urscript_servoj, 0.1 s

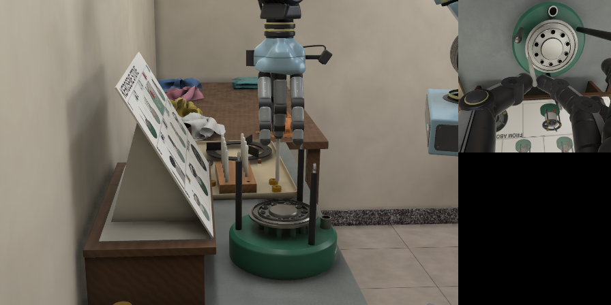R joints -4 24 46 115 -20 47 -44, 471 393 1059, -2 6 -100, -25 97 6, 3, tips 0 -15 176, 30 95 175, 0 12 178, -30 95 175. Torso joints 522. Base. Camera 241 1598 1369, 25 -92 -29, -96 -27 0
servoj([-0.0737, 0.4249, 0.8048, 2.0126, -0.3417, 0.8236, -0.7653])
rq_move(250)
set_thumb([0.000, -0.015, 0.176])
set_index([0.030, 0.095, 0.175])
set_middle([0.000, 0.012, 0.178])
set_ring([-0.030, 0.095, 0.175])
set_torso([0.522])
set_base([0.000, 0.000, 0.0000])

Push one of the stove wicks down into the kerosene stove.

servoj([-0.1640, 0.4566, 0.8082, 1.9717, -0.3694, 0.8361, -0.7272])
rq_move(255)
set_thumb([0.000, -0.007, 0.173])
set_index([0.030, 0.095, 0.176])
set_middle([0.000, 0.000, 0.174])
set_ring([-0.030, 0.095, 0.176])
